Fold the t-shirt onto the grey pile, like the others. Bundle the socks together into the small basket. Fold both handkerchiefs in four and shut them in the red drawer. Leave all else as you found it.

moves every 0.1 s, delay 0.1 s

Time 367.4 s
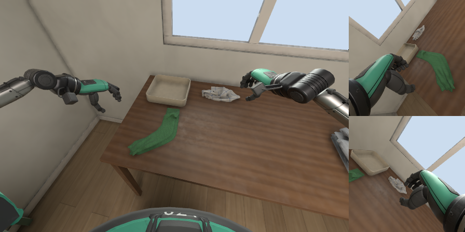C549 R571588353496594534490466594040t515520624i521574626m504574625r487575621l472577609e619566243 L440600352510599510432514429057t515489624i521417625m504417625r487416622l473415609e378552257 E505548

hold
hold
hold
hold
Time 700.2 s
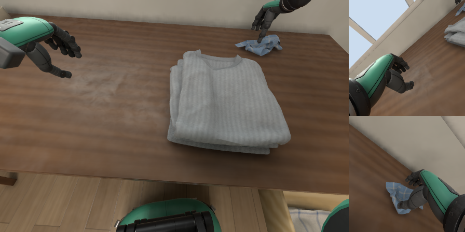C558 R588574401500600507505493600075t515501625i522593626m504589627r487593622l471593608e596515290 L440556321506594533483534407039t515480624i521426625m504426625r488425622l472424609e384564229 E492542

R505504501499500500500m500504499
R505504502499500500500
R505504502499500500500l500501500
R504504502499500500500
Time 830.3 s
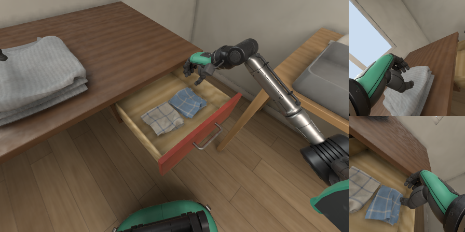C556 R521595360489598513435483574038t515520624i521573625m504574625r488574622l472577609e595576275 L411550309507585552488553416035t515478625i521428625m504428625r488427621l472426609e393578202 E488542

R503504498499515500500l500506500
R503505498499517499500
R503505498498517499500m500501500
R503505499498517499500
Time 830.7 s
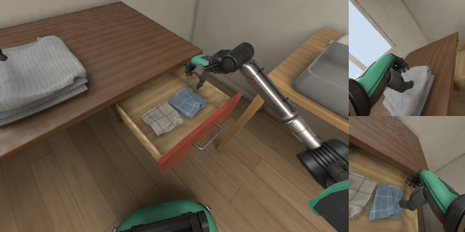C556 R523597359492599513454485587054t515512624i521582625m504581625r488582622l472584609e594578273 L411550309507585552488553416035t515478625i521428625m504428625r488427621l472426609e393578202 E488542

R503506499498517499500
R503507498499517500500
R503507498499517500500
R503507498498517499500
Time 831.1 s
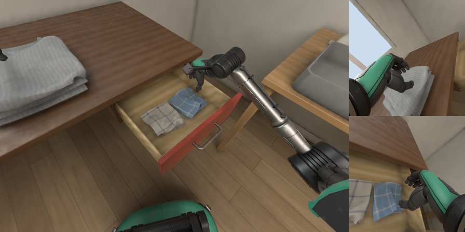C556 R525600359496599512478487597055t515512624i521582625m504582625r488582622l472584609e590582272 L411550309507585552488553416035t515478625i521428625m504428625r488427621l472426609e393578202 E488542

R503507499498517499500
R503508499498516499500
R503509499498516499500
R503509499498517499500
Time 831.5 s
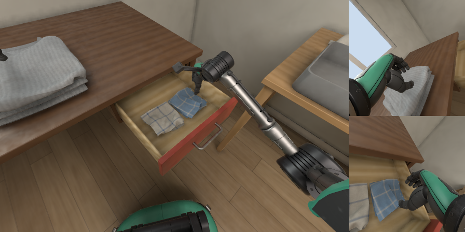C556 R526604358499600510502490600055t515512624i521582625m504582625r488582622l472584609e585585272 L411550309507585552488553416035t515478625i521428625m504428625r488427621l472426609e393578202 E488542

R503508499499517500500
R503509499499517501500
R503510498498517501500e489503503
R504510499498516500500
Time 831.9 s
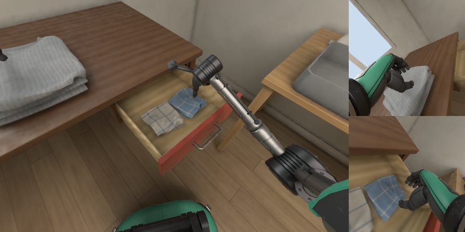C556 R527608358501600507528493596055t515512624i521582625m504582625r488582622l472584609e579587273 L411550309507585552488553416035t515478625i521428625m504428625r488427621l472426609e393578202 E488542

R504510499498516500500
R503511499498517501500
R503512499498517501500
R503513499498517501500
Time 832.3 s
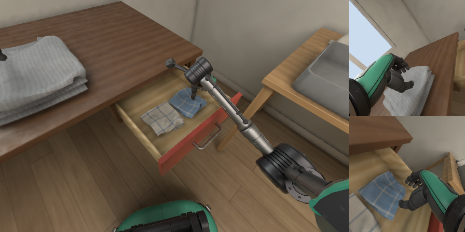C556 R529612357501600504551496586055t515512624i521582625m504582625r488582622l472584609e573589274 L411550308507585552488553416035t515478625i521428625m504428625r488427621l472426609e393578202 E488542

R502514499498516501500
R502516500498515501500
R501518500498514500500
R501521500499509500500
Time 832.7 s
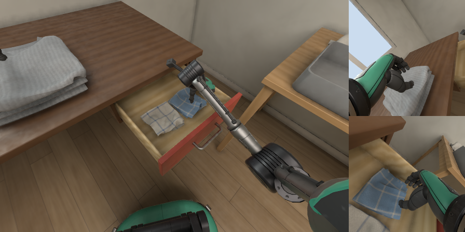C556 R530619357500600501570500572055t515512624i521582625m504582625r488582622l472584609e567590274 L411550308507585552488553416035t515478625i521428625m504428625r488427621l472426609e393578202 E488542

R500524500
R500522500
R500517500
R500509500
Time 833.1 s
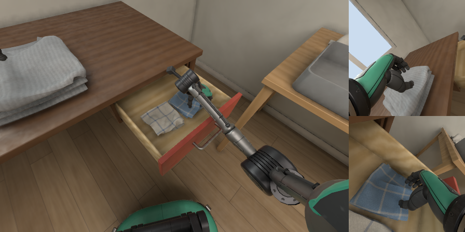C556 R530629357500600500574500568055t515512624i521582625m504582625r488582622l472584609e564591273 L411550308507585552488553416035t515478625i521428625m504428625r488427621l472426609e393578202 E488542

hold
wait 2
R500501499
R500503500
R500504500
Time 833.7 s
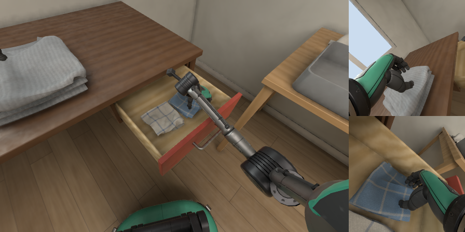C556 R530630357500600500573500568055t515512624i521582625m504582625r488582622l472584609e564592272 L411550308507585552488553416035t515478625i521428625m504428625r488427621l472426609e393578202 E488542

R500504500
R500504500
R500503500
R500503500
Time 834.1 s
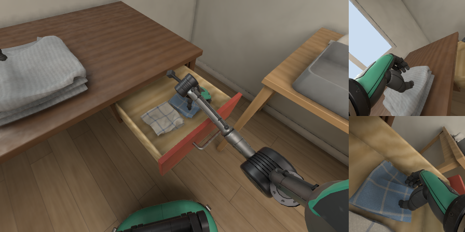C556 R530632357500600500573500568055t515512624i521582625m504582625r488582622l472584609e563592272 L411550308507585552488553416035t515478625i521428625m504428625r488427621l472426609e393578202 E488542

R500504500
R500504500
R500500500
hold
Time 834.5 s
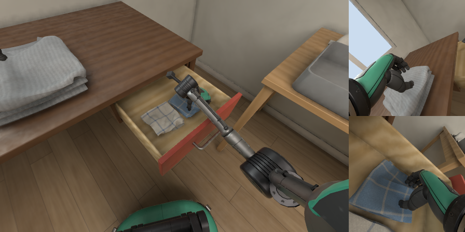C556 R530633357500600500573500568055t515512624i521582625m504582625r488582622l472584609e563592272 L411550309507585552488553416035t515478625i521428625m504428625r488427621l472426609e393578202 E488542

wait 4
Rt500499500m500502500r500501500l500501500
R501500499t500493500i500506500m500508500r500507500l500506500
Rt500488500i500512500m500515500r500512500l500511498
Rm500516500
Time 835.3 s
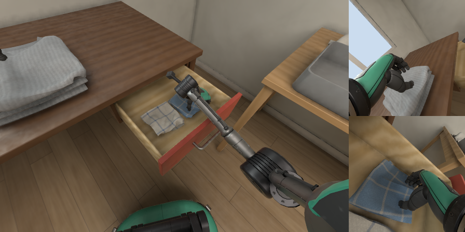C556 R530633357500600500573500568062t515508624i521585625m504586625r488586622l472589609e563592272 L411550308507585552488553416035t515478625i521428625m504428625r488427621l472426609e393578202 E488542

R500500500m501512500
Rm501507500
hold
R500501500m500501500
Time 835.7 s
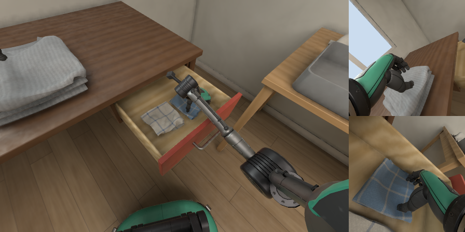C556 R530633357500600500573500568082t515500624i521594625m505600625r488594622l473594607e563592271 L411550308507585552488553416035t515478625i521428625m504428625r488427621l472426609e393578202 E488542

Rm500499500
R500500500m499497500
Rm499497500
Rm499496500
R500501500m500496500
Rm500496500
Rm500496500
R500500500m500496501
hold
Rm501497501
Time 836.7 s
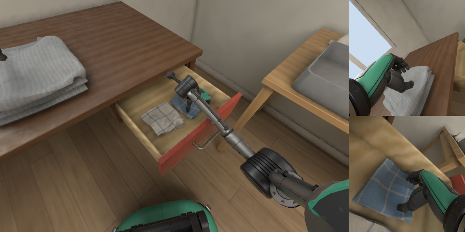C556 R530633357500600500573500568079t515500624i521594625m504594625r488594622l473594607e563592272 L411550308507585552488553416035t515478625i521428625m504428625r488427621l472426609e393578202 E488542

hold
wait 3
R500494500
R499488499
R499480499m499500500
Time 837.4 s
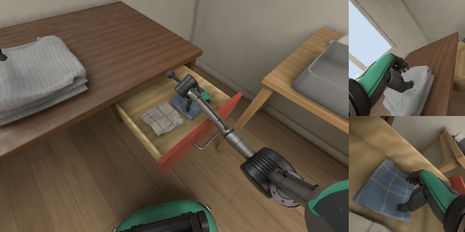C556 R530632357500600500573500568078t515500624i521594625m505592626r488594622l473594607e563592272 L411550308507585552488553416035t515478625i521428625m504428625r488427621l472426609e393578202 E488542

R498475499500499500500m499502500
R498473499501495500500
R498474498501491499500
R498474496502487498500
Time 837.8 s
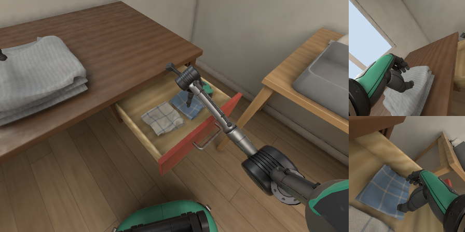C556 R529621356500600501570499572079t515500624i521594625m504594626r488594622l473594607e564591273 L411550308507585552488553416035t515478625i521428625m504428625r488427621l472426609e393578202 E488542

R498474495503485498500
R498476494502484498500
R498478493502483498500e519496499
R498480493502483499500e520495498
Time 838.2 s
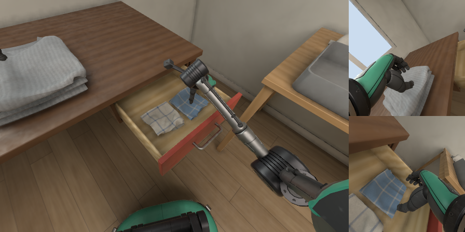C556 R528611354503600505552494585079t515500624i521594625m504594626r488594622l473594607e570590272 L411550308507585552488553416035t515478625i521428625m504428625r488427621l472426609e393578202 E488542

R498482494502484499500
R498482494503484499500
R499483494503484500500
R500485494503484500500
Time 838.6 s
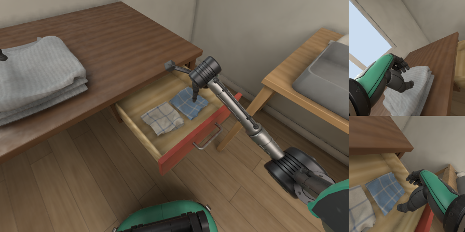C556 R528603352503599510529490595079t515500624i521594625m504594626r488594622l473594607e578589271 L411550309507585552488553416035t515478625i521428625m504428625r488427621l472426609e393578202 E488542

R500486494503484500500
R500486494503484500500
R500486494502484500500
R500487494502483500500
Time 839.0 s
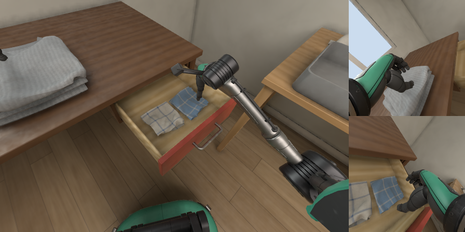C556 R527597349500599515506485599079t515500624i521594625m504594626r488594622l473594607e586587268 L411550309507585552488553416035t515478625i521428625m504428625r488427621l472426609e393578202 E488542

R501489494503483500500
R501490494503484500500
R501491493503485500500
R501493495502487500500e518490494
